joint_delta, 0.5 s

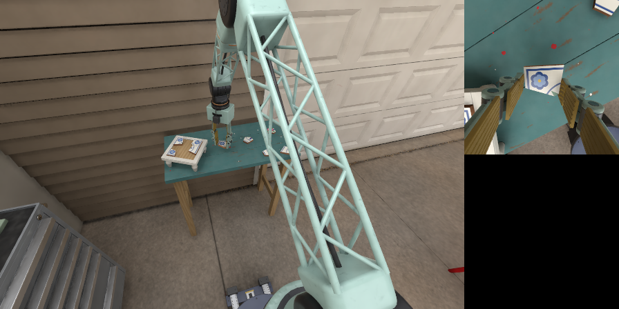R joints -2 51 91 0 38 40, 891 29 84, 0 0 -100, -62 -78 0, 60. Torso joints 166. Camera 60 189 800, 70 -18 -69, -26 -97 0

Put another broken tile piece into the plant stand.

R485469504503530103491
